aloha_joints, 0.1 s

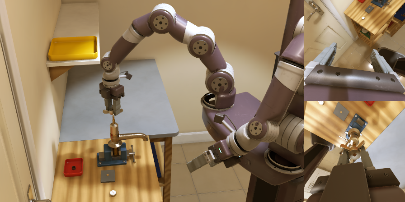R joints 35 30 19 91 0 41 -62, 411 -430 1046, 0 0 -100, 47 -88 0, 34. L joints 14 -18 25 145 85 36 10, 321 117 1150, 46 -49 -74, -89 -29 -36, 94. Torso joints 813. Base. Camera 809 804 1871, -36 -77 -52, -91 42 0
[0.240, -0.310, 0.435, 2.536, 1.490, 0.625, 0.182, 1.00, 0.602, 0.520, 0.324, 1.588, 0.002, 0.707, -1.090, 0.36, 0.813, 0.000, 0.000, 0.000]

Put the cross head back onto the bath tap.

[0.241, -0.310, 0.435, 2.537, 1.490, 0.626, 0.182, 1.00, 0.602, 0.520, 0.324, 1.588, 0.002, 0.707, -1.090, 0.25, 0.813, 0.000, 0.000, 0.000]
